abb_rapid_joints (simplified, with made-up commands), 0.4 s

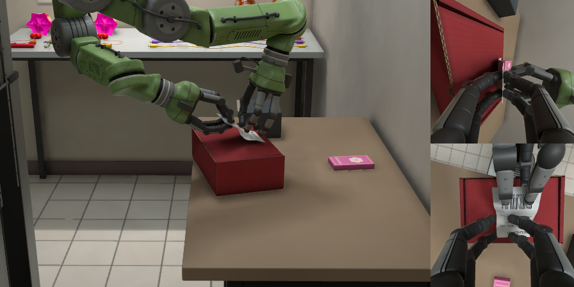R joints -31 39 14 37 131 138 51, 494 71 122, -29 -11 -95, -31 95 -1, 20, tips 18 -18 147, 18 18 147, -18 18 146, -18 -18 147. L joints -55 -32 29 93 91 92 55, 431 76 132, 83 31 -47, 45 15 88, 0, tips 19 7 146, 18 -5 147, -18 -5 146, -18 7 146. Torso joints 794. Base. Camera 481 -1369 625, -5 93 -36, 100 5 0
T_ROB_R: MoveAbsJ [-31.3,38.7,14.4,37.3,130.9,138.2,51.0], v10, fine, tool0;
T_ROB_R: g_MoveTo 19.9;
T_ROB_R: Set_thumb [18.4,-18.4,146.6];
T_ROB_R: Set_index [18.4,17.5,146.8];
T_ROB_R: Set_middle [-18.4,18.3,146.2];
T_ROB_R: Set_ring [-18.4,-18.2,146.7];
T_ROB_L: MoveAbsJ [-55.0,-31.6,28.8,92.7,91.1,92.2,54.7], v10, fine, tool0;
T_ROB_L: g_MoveTo 0.0;
T_ROB_L: Set_thumb [18.5,6.6,146.5];
T_ROB_L: Set_index [18.4,-5.1,146.8];
T_ROB_L: Set_middle [-18.4,-4.6,146.3];
T_ROB_L: Set_ring [-18.4,7.2,145.6];
Set_torso [793.9];
Set_base [0.0,0.0,0.0];

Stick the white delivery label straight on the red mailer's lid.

T_ROB_R: MoveAbsJ [-33.7,41.0,8.1,37.5,137.1,130.5,58.7], v100, fine, tool0;
T_ROB_R: g_MoveTo 20.6;
T_ROB_R: Set_thumb [18.4,-18.5,146.6];
T_ROB_R: Set_index [18.4,18.3,147.0];
T_ROB_R: Set_middle [-18.4,18.4,146.1];
T_ROB_R: Set_ring [-18.4,-18.9,146.6];
T_ROB_L: MoveAbsJ [-56.2,-30.4,26.9,90.3,90.7,91.7,58.2], v50, fine, tool0;
T_ROB_L: Set_thumb [18.5,-2.8,142.1];
T_ROB_L: Set_index [18.4,7.1,141.5];
T_ROB_L: Set_middle [-18.4,7.2,140.7];
T_ROB_L: Set_ring [-18.4,-5.4,140.2];
Set_base [-0.1,-0.2,0.0];
